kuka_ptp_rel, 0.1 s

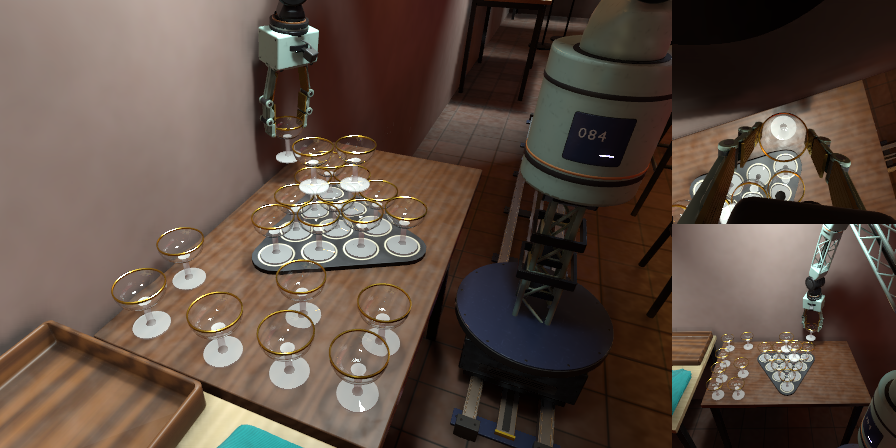R joints 70 50 109 -18 16 63, 266 -737 175, -5 -12 -99, -90 44 -1, 87. Torso joints 244. Base. Camera 1268 -163 647, -75 -33 -57, -40 92 0

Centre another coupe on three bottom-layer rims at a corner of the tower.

PTP_REL {A1 -0.78, A2 -1.71, A3 1.01, A4 0.26, A5 1.12, A6 2.12}
GRIP(77.8)
